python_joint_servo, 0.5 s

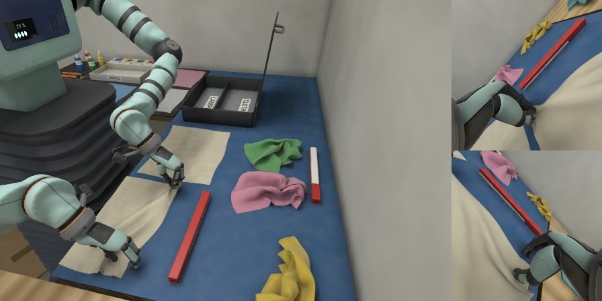R joints 5 52 -43 111 22 -61 77, 368 -271 12, 3 0 -100, 100 1 3, 31, tips 13 19 103, 18 61 105, 3 64 106. L joints 54 13 -90 89 42 -97 133, 386 -42 28, 3 0 -100, -100 -3 -3, 0, tips 12 -33 104, 18 -39 105, 6 -38 105. Torso joints 356. Base. Camera 662 -528 527, -21 79 -58, 97 25 0
right.servo_j([0.091, 0.905, -0.742, 1.936, 0.379, -1.061, 1.337])
right.gripper.move(0.031)
right.move_thumb(0.013, 0.019, 0.103)
right.move_index(0.018, 0.061, 0.105)
right.move_middle(0.003, 0.064, 0.106)
left.servo_j([0.951, 0.226, -1.568, 1.546, 0.741, -1.691, 2.314])
left.gripper.move(0.000)
left.move_thumb(0.012, -0.033, 0.104)
left.move_index(0.018, -0.039, 0.105)
left.move_middle(0.006, -0.038, 0.105)
torso.move(0.356)
base.move(0.000, 0.000, 0.000)

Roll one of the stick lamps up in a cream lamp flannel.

right.servo_j([0.088, 0.901, -0.746, 1.928, 0.370, -1.053, 1.336])
right.gripper.move(0.000)
right.move_thumb(0.014, 0.038, 0.100)
right.move_index(0.017, 0.050, 0.103)
right.move_middle(0.003, 0.054, 0.103)
left.servo_j([0.952, 0.225, -1.568, 1.543, 0.741, -1.688, 2.312])
left.move_thumb(0.015, -0.053, 0.095)
left.move_index(0.016, -0.026, 0.098)
left.move_middle(0.004, -0.032, 0.102)
